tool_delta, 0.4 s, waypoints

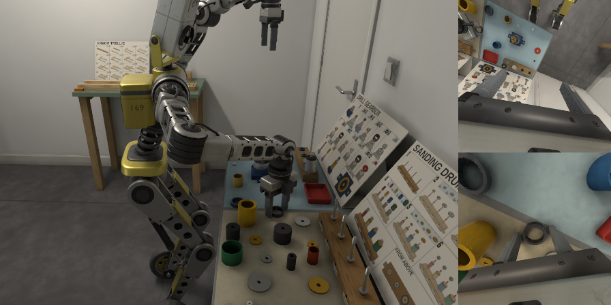R 149 598 851, 0 100 0, 79 0 61, 58. L 139 161 1230, 0 100 0, -15 0 99, 110. Base. Camera 613, 0 43 90, 100 0 0

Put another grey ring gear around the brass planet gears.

R500500499500500500460 L500500500 B500500500
